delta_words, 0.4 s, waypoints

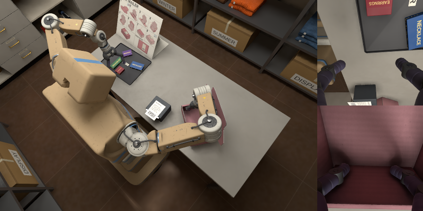R 133 1095 455, -4 99 16, -98 -1 -18, 64, tips 0 -41 146, 0 40 147. L -358 990 731, 25 94 -23, 66 1 75, 80, tips 0 49 146, 0 -48 147. Base. Camera 1125, -8 91 40, 100 9 0

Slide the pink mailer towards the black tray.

R left 50 away 80 tipaway 6 ccw 13 tipleft 2 open 1t500500500i500501500 L up 1 ccw 1 open 1t500501501 B500500500
